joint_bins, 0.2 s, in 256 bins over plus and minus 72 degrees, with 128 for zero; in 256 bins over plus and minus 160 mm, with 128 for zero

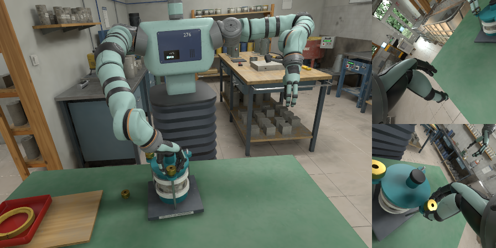R joints 86 24 -124 37 -27 78 48, 542 -110 175, 0 -1 -100, -32 95 -1, 26, tips 13 20 105, 20 58 105, 5 57 105. L joints 40 91 -46 123 85 -57 48, 423 313 301, 0 0 -100, -94 33 0, 56, tips 13 -5 105, 21 -73 106, 6 -73 105. Torso joints 427. Base. Camera 1098 -127 574, -90 11 -42, 16 99 -7

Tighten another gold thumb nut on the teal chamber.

132 138 130 150 137 100 153 27 130 144 123 127 124 127 128 123 126 128 128 128 128 128 128 128 177 128 128 128 128 128 128 128 128 128 128 128 128 128
